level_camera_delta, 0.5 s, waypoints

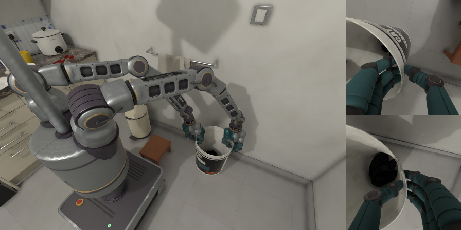R 436 1078 750, 13 99 6, 95 -10 -31, 0, tips 0 -12 231, 37 7 234, 0 13 234, -37 6 234. L 160 1081 836, 27 96 7, -92 23 31, 0, tips 0 14 231, 37 -17 234, 0 -11 234, -37 -17 234. Camera 1507, -2 69 72, 100 4 0

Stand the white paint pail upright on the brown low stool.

R446386515499500501501t500524488i500488495m500488495r500488494 L445385515499500501500t500477489i500512495m500513494r500514495
